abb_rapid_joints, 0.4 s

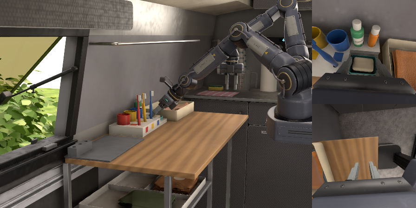R joints 28 16 26 113 -33 56 -74, 392 -284 982, 0 0 -100, -100 0 0, 30. L joints -44 77 -45 76 18 4 18, 692 18 878, 71 2 -71, 4 -100 0, 72. Torso joints 539. Base. Camera 9 1850 1239, 34 -93 -16, -94 -35 0
T_ROB_R: MoveAbsJ [28.4,15.8,25.6,113.2,-33.0,55.8,-74.2], vmax, fine, tool0;
T_ROB_R: g_MoveTo 30.4;
T_ROB_L: MoveAbsJ [-44.0,76.8,-45.1,76.4,18.4,4.3,18.2], vmax, fine, tool0;
T_ROB_L: g_MoveTo 71.6;
Set_torso [539.4];
Set_base [0.0,0.0,0.0];

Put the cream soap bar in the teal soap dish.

T_ROB_L: MoveAbsJ [-48.3,72.2,-45.9,83.4,18.2,3.5,18.0], vmax, fine, tool0;
Set_base [0.0,0.1,0.0];
